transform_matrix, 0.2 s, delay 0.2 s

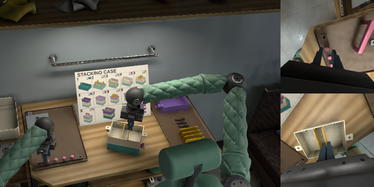R 599 49 135, 0 0 -100, -44 -90 0, 2. L 559 474 56, 0 0 -100, 89 -45 0, 28. Camera -627 538 1455, 71 -30 -64, -30 -95 11
right matrix: 0.897 -0.443 0.000 0.599 -0.443 -0.897 0.000 0.049 -0.001 0.000 -1.000 0.135; gripper: 0.002
left matrix: 0.451 0.893 0.003 0.559 0.893 -0.451 -0.002 0.474 0.000 0.003 -1.000 0.056; gripper: 0.028

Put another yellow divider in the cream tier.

right matrix: 0.896 -0.443 -0.001 0.600 -0.443 -0.896 0.001 0.049 -0.001 0.000 -1.000 0.127; gripper: 0.000
left matrix: 0.451 0.892 0.003 0.559 0.892 -0.451 -0.002 0.474 0.000 0.003 -1.000 0.056
